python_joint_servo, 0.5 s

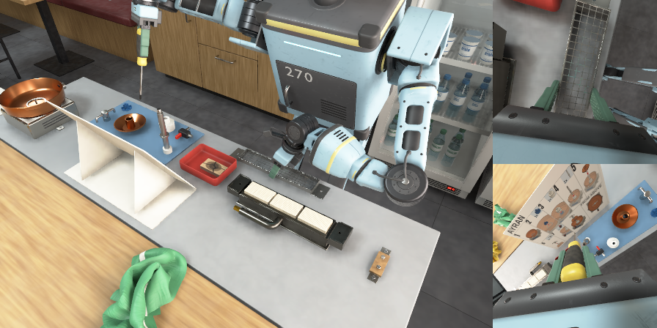R joints 145 83 -88 122 100 -101 -111, 394 -408 380, 32 1 -95, -46 -87 -17, 29. L joints 73 23 -92 127 -133 78 12, 256 -23 17, -1 -34 -94, -100 0 1, 57. Torso joints 440. Base. Camera 1006 387 802, -60 -43 -67, -57 82 -1
right.servo_j([2.533, 1.449, -1.544, 2.126, 1.739, -1.768, -1.939])
right.gripper.move(0.029)
left.servo_j([1.273, 0.398, -1.601, 2.209, -2.326, 1.363, 0.202])
left.gripper.move(0.057)
torso.move(0.440)
base.move(0.000, 0.000, 0.000)

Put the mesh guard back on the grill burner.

right.servo_j([2.531, 1.448, -1.546, 2.127, 1.738, -1.766, -1.937])
right.gripper.move(0.000)
left.servo_j([1.404, 0.461, -1.470, 2.301, -2.112, 1.435, 0.188])
left.gripper.move(0.047)
